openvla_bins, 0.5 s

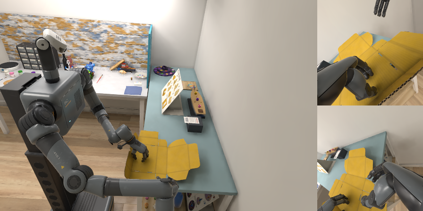R 27 379 948, -45 -18 88, 79 37 48, 52, tips 17 13 123, 27 81 125, 6 81 124, -16 81 121. L -124 340 1195, -8 83 55, -99 -15 7, 31, tips 16 -23 124, 26 -70 125, 6 -71 125, -15 -70 121. Base. Camera 1838, 7 -83 -56

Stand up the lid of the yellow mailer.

140 127 136 164 167 178 138 128 128 128 128 128 128 128 128 128 128 128 128 126 129 130 127 167 69 89 129 129 128 128 129 127 128 128 128 128 128 128 128 128 128
